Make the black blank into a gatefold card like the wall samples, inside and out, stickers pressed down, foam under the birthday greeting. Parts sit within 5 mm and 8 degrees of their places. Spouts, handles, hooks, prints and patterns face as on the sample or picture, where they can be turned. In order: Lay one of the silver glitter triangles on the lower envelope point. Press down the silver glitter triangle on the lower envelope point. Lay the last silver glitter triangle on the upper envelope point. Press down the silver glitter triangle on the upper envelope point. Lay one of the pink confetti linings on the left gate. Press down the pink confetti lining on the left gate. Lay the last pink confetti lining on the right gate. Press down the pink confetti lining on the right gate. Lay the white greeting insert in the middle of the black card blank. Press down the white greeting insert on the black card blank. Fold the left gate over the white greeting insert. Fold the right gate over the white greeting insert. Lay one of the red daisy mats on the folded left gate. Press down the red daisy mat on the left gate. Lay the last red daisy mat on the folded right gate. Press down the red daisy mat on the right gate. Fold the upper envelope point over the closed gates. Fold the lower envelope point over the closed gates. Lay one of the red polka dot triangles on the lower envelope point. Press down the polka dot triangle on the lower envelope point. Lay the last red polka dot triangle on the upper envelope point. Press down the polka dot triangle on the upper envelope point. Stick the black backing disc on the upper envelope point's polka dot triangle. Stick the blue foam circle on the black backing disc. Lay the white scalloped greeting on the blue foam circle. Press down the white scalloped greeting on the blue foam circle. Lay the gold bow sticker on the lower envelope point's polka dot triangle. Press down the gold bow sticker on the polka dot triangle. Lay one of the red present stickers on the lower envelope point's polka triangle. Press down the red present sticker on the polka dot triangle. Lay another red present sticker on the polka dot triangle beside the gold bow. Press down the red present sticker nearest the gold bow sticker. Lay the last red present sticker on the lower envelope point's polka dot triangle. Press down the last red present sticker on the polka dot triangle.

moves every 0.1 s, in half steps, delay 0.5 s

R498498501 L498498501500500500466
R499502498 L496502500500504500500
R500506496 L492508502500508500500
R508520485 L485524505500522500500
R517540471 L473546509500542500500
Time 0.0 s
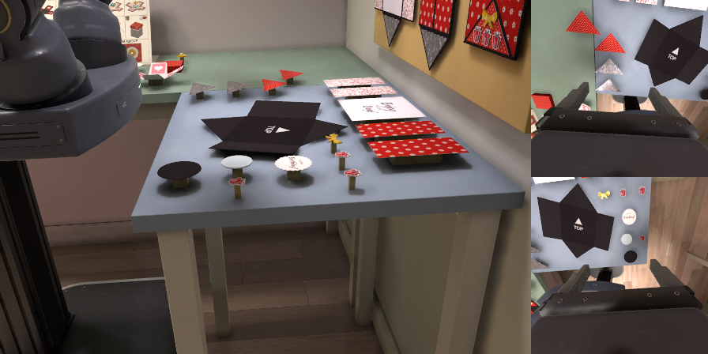C525 R488504423500600500505500400110e416427396 L487512525500600500506500400110e417427550

R523558457 L462564510500560500500
R528570448 L457572512500568500500
R532578444 L453578514500574500500
R535578445 L454578512499574498500
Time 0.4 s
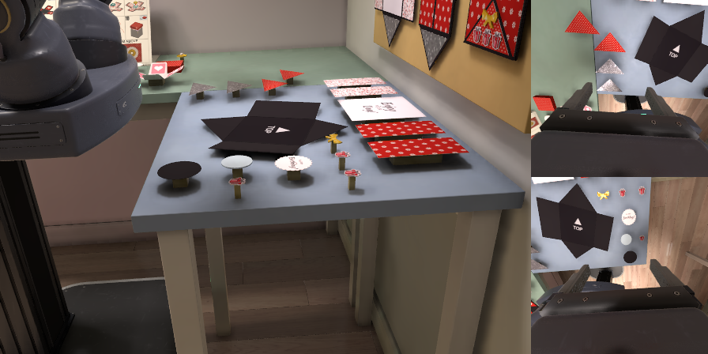C525 R488505423500600500505500400110e417427396 L486514526500600500501500400090e417427550

R535576445 L455578513499574498500
R534576443 L453576514500574500500
R531572446 L453578514500574500500
R525562456 L453578514502574499500
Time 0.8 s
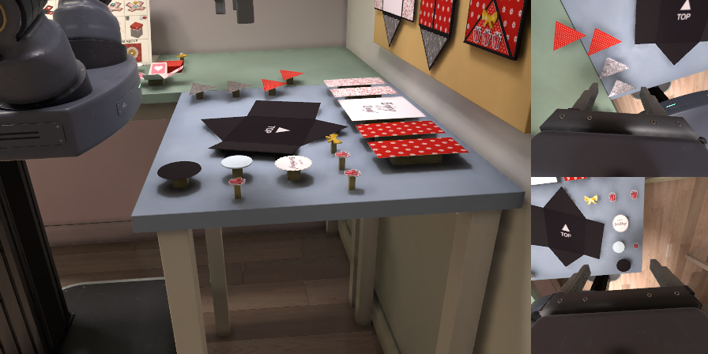C525 R494519413500600500505500400110e423428395 L478528528500600500456500410076e416427551

R518542469 L457576512502566499500
R510522484 L465568511500554500500
R504506494 L477550507500534500500
L488530504500514500500
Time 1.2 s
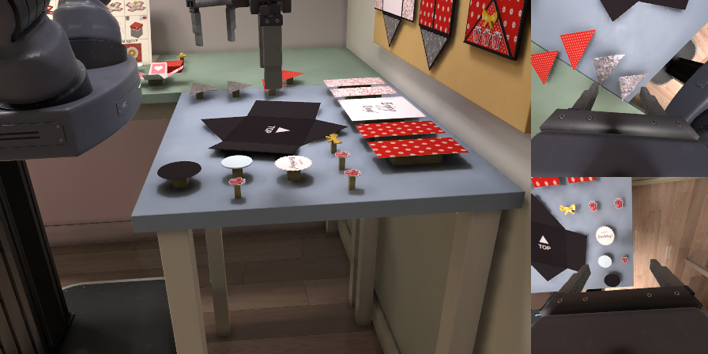C525 R502537400499600500505500400110e436433393 L468546531500600500415500448076e420429553

L496512500
L498502501500500500500
hold
hold
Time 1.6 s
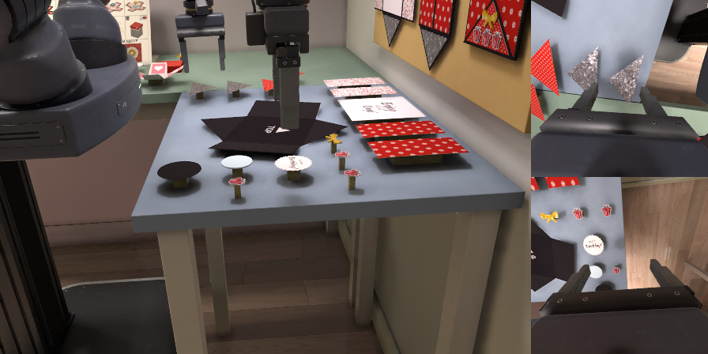C525 R505545394500600500505500400110e443438391 L460562534500600500400500491076e430433555

hold
hold
hold
R496498500
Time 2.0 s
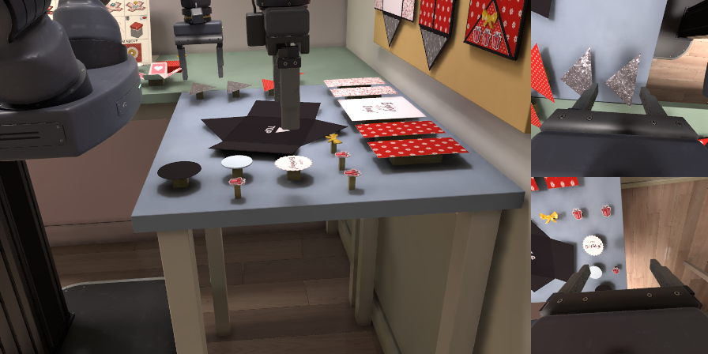C525 R505545394500600500505500400110e443438390 L460565534500600500400500495076e435435554

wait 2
L497500499
L497504499
L497512499
L497524499
L497532499
L498524501
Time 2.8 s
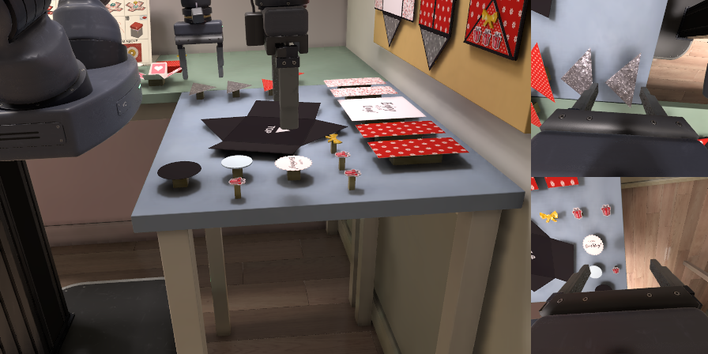C525 R505545394500600500505500400110e443438390 L460565534500600500400500494076e434435554

L498514501
hold
hold
hold
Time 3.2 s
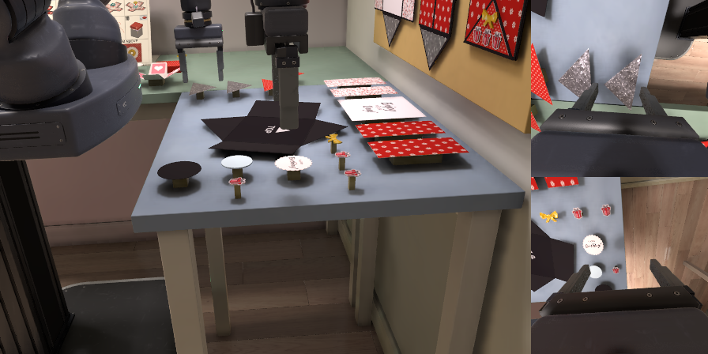C525 R505545394500600500505500400110e443438390 L460568534500600500400500494076e438436553

L498500501500500500484
hold
hold
hold
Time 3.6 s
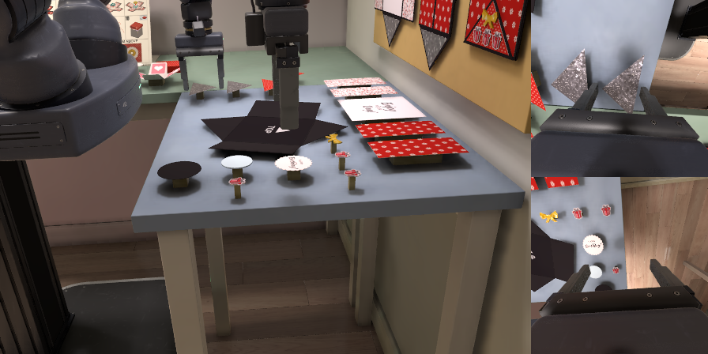C525 R505545394500600500505500400110e443438390 L459571534500600500400500494076e443438551

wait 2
L497496499
L497492499500500500496
L499478498
L499458498500496500500
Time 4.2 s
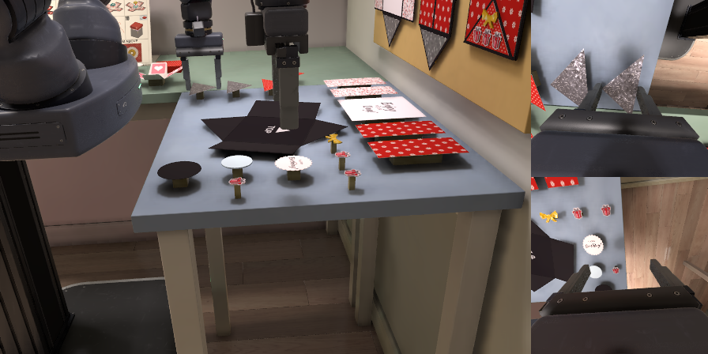C525 R505545394500600500505500400110e443438390 L459572534499600500400499494063e443438551

L503456483500474500500
L510472457502438504500
L515488437503414505500
L517496431504406504500
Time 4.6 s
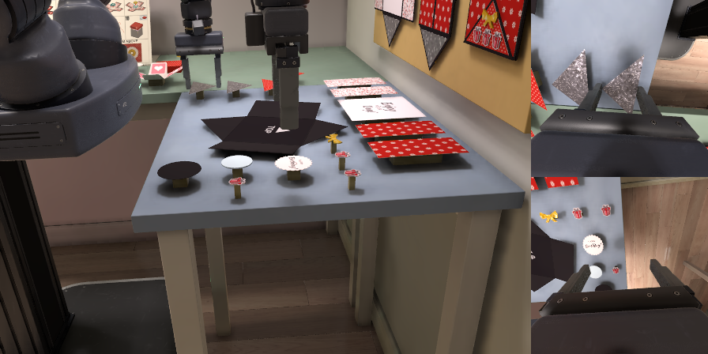C525 R505545394500600500505500400110e443438390 L459570534500600500400500494063e442438551

L517500431504404504500
L517500431504402504500
L518500433506404504500
L518500433508404503500
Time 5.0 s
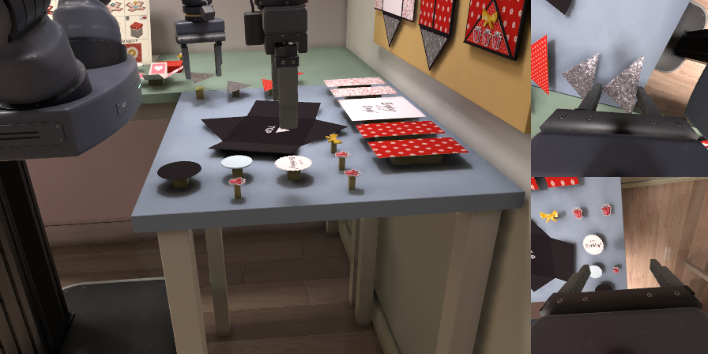C525 R505545394500600500505500400110e443438390 L461563528498600501407498463063e436434550

L518500433508402503500
L518498433510402502500
L516498434510404502500
L516500434512406501500
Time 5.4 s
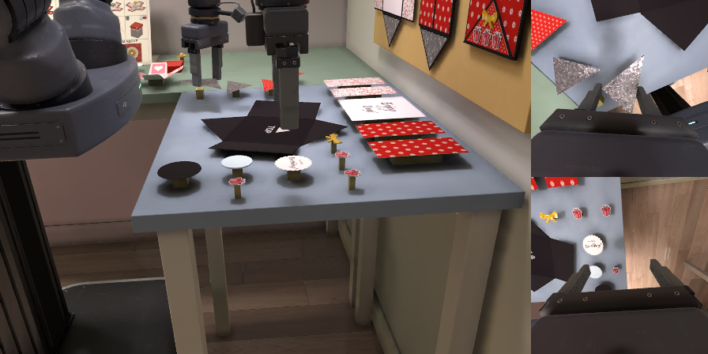C525 R505545394500600500505500400110e443438390 L465563512494600502456499410063e443434536

L516500434513406503500
L516498434513406503500
L515508441512414501500
L512524452511430499500
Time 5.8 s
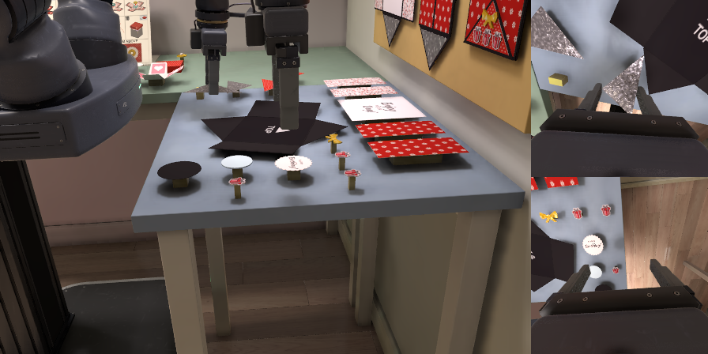C525 R505545394500600500505500400110e443438390 L469563497489599504528506404063e445435518

L507528470509454500500
L503522487504478500500
L500512500
hold
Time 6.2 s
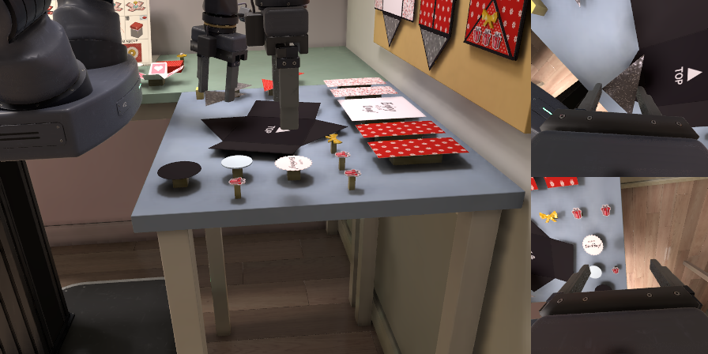C525 R505545394500600500505500400110e443438390 L473563482485599504583515447063e445438501

hold
hold
hold
hold
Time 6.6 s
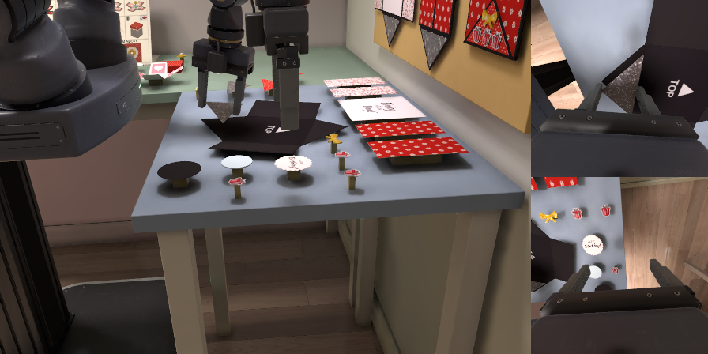C525 R505545394500600500505500400110e443438390 L474568476484598505595517474062e446444490

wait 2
L497504504
L496510504
L493520504499500503500
L493528504
L495524503
L496512502500500500510
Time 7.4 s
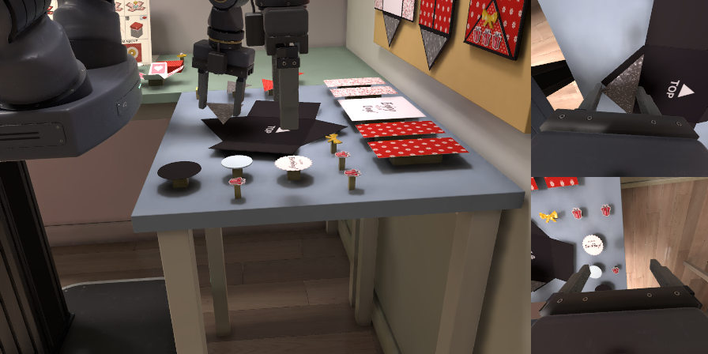C525 R505545394500600500505500400110e443438390 L475569476484599505595517474062e446444490

L496504502500500500508
hold
hold
hold
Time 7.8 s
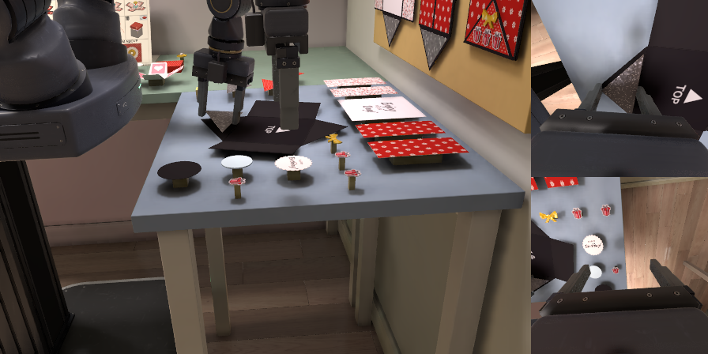C525 R505545394500600500505500400110e443438390 L474574477482598505595518474062e449447489

hold
hold
hold
L498494501
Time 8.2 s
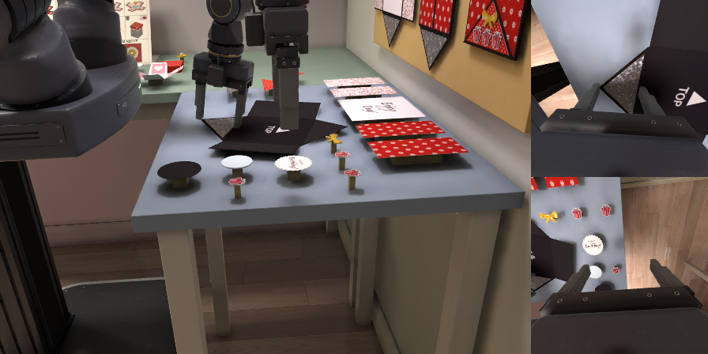C525 R505545394500600500505500400110e443438390 L473575477482598505595519474070e450448488

L499492498499500498460
L499494485497500490460
L497496468495500480460
L497498459493500477500
L499500462494500479460
L499502480497500486464
L499504494
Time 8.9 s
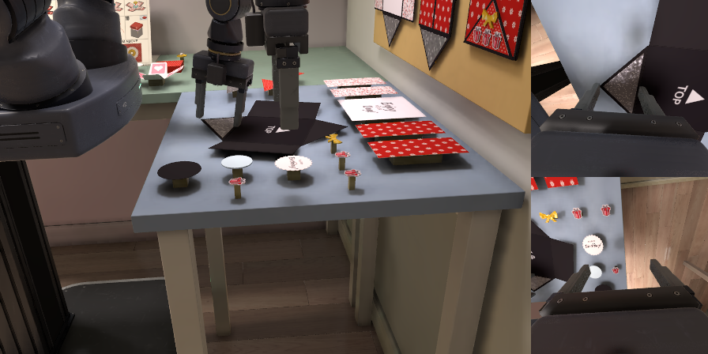C525 R505545394500600500505500400110e443438390 L474574476484599504595517474070e449447489

L498508501
L499512503
L499514503
L498516501
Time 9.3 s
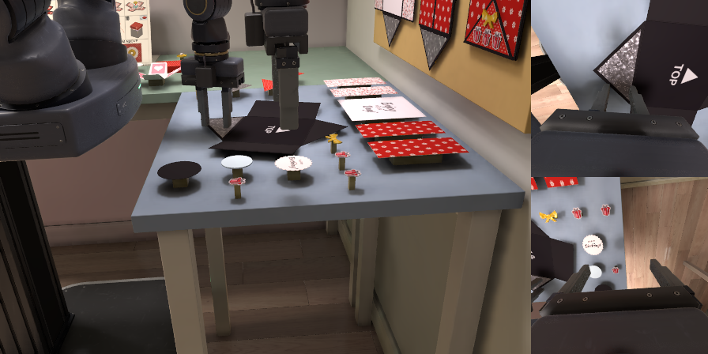C525 R505545394500600500505500400110e443438390 L473574468499600500596501473030e442445484

hold
L496504502
L496490502
L497474504
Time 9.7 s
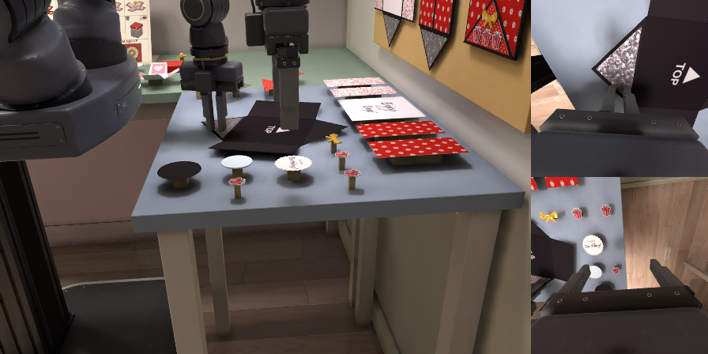C525 R505545394500600500505500400110e443438390 L473576468500600500596500473013e442446482

L498476519
L500490536
L503498541
L501502538
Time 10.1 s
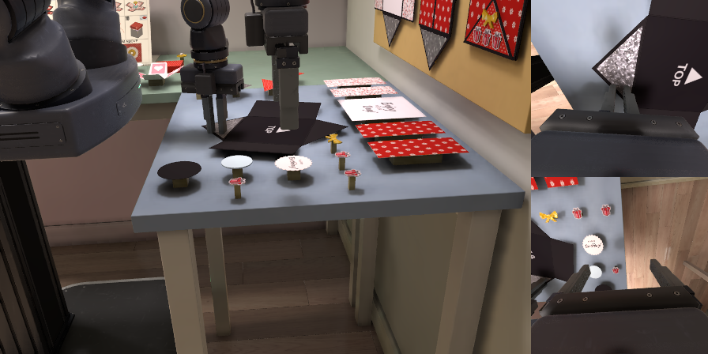C525 R505545394500600500505500400110e443438390 L473577468500600500596500473013e443447482

L501516524
L500530509
L498522501
L498504501
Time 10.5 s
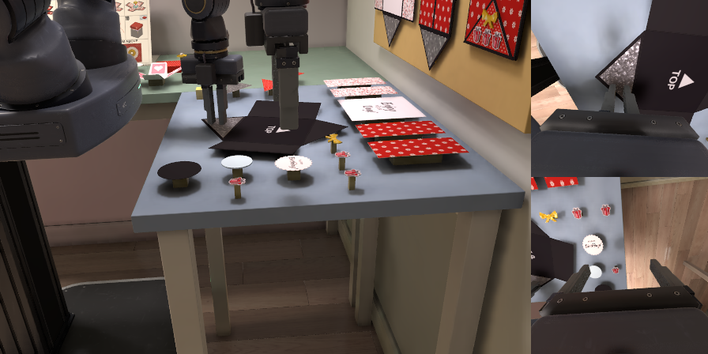C525 R505545394500600500505500400110e443438390 L474573473500600500596500473013e442444485

L498490501
L499476503
L504478516
L510490533
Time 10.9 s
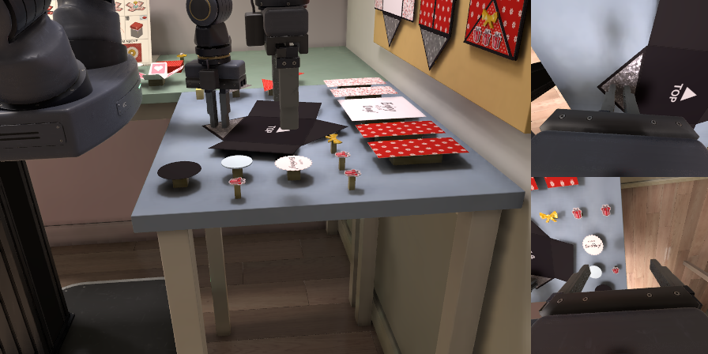C525 R505545394500600500505500400110e443438390 L474577477500600500596500473013e446446487

L515498539
L515502535
L508516521
L502528508
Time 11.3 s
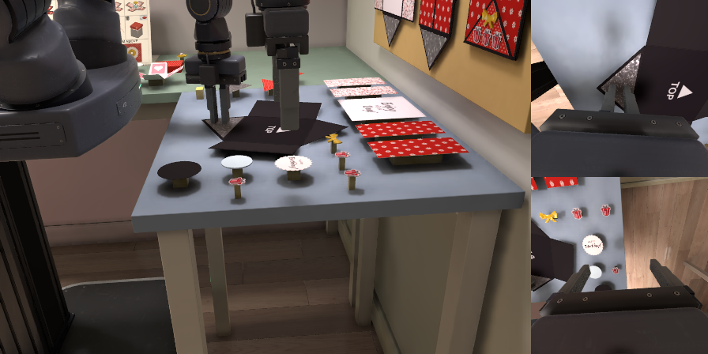C525 R505545394500600500505500400110e443438390 L474574477500600500596500473013e445444488

L499522503
hold
L498508501
hold
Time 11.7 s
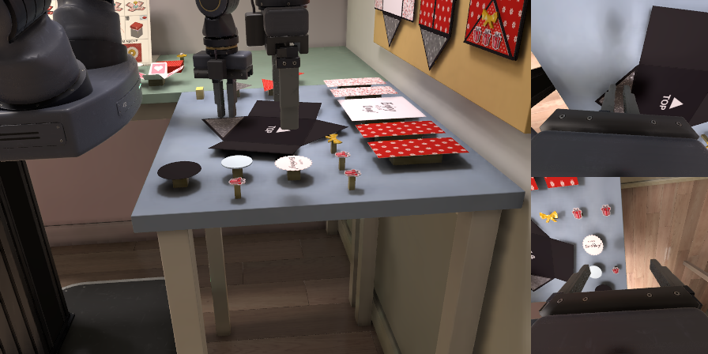C525 R505545394500600500505500400110e443438390 L478574484500600500596500473013e447443493

hold
L496504500
L494502496
L487500491
L482500487
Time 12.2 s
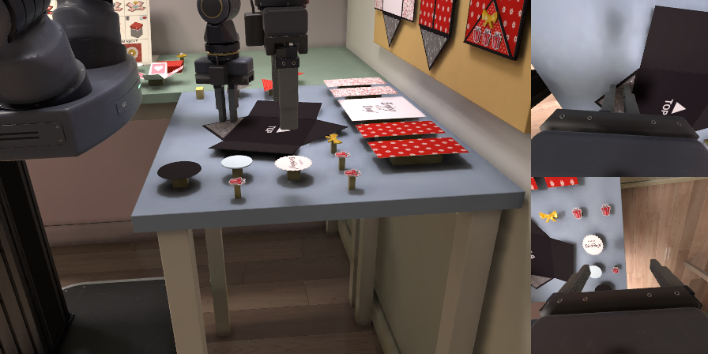C525 R505545394500600500505500400110e443438390 L478577485500600500596500473013e450445493

L486500489
L491500496
L495500498
hold
hold
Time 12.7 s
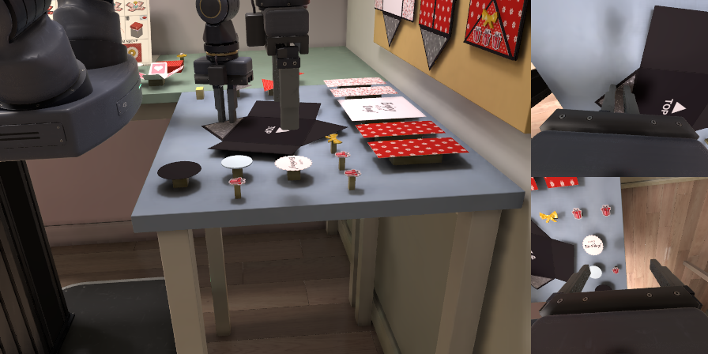C525 R505545394500600500505500400110e443438390 L477577484500600500596500473013e449445492

hold
L498494501
L497484504
L499460507
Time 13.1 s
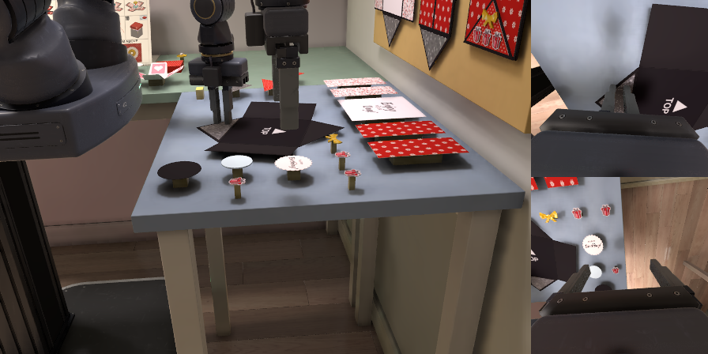C525 R505545394500600500505500400110e443438390 L475577482500600500596500473013e448445491

L500440513500496500540
L503436541500492500540
L505448573500488500540
L508470597498484501540
L510490605500482500540
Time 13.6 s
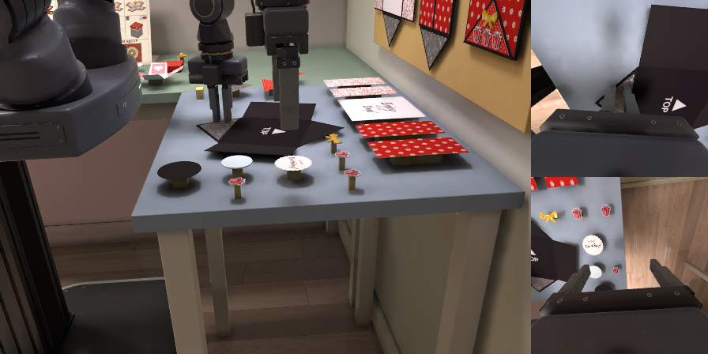C525 R505545394500600500505500400110e443438390 L475575482500600500596500473013e447444491

L511500606500482500527
L509500607500482500500
L511500606500482500500
L510502605502482499500
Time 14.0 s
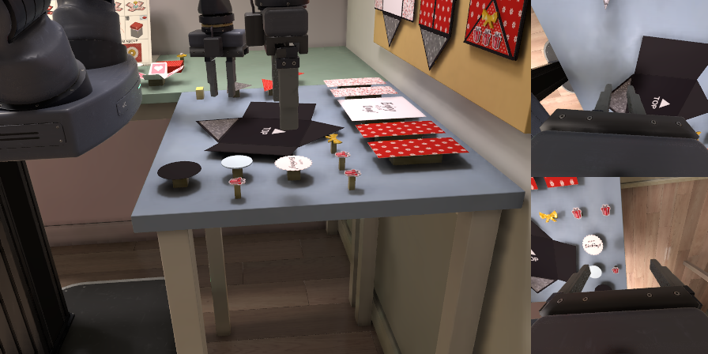C525 R505545394500600500505500400110e443438390 L476563491500600500598500479034e440435500

L509512594502484499500
L507526577500486500500
L503538541
L500542513
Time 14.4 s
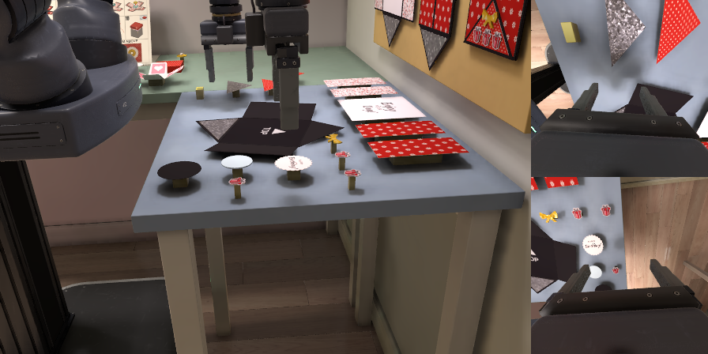C525 R505545394500600500505500400110e443438390 L479562514500600499600500492076e443434515

L498530501
L497516499
hold
hold
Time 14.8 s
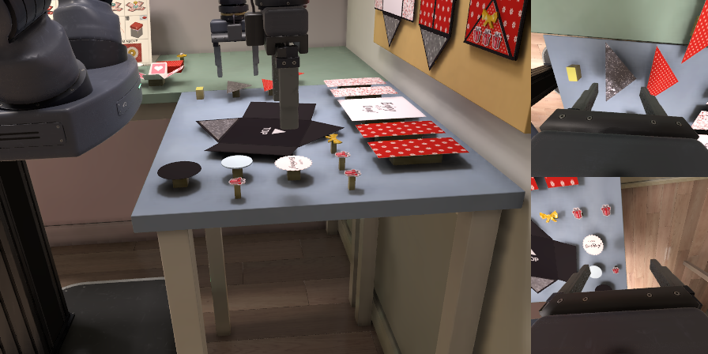C525 R505545394500600500505500400110e443438390 L482565534500600499600500505076e448436527

hold
hold
hold
L499500498
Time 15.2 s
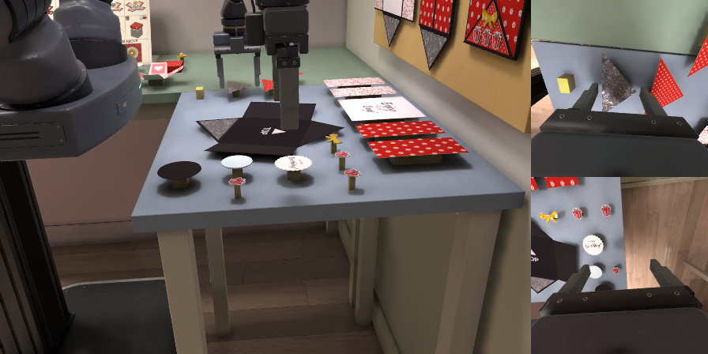C525 R505545394500600500505500400110e443438390 L482572536500600499600500506076e453440528

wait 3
L498498501500498500483
hold
hold
L498500501
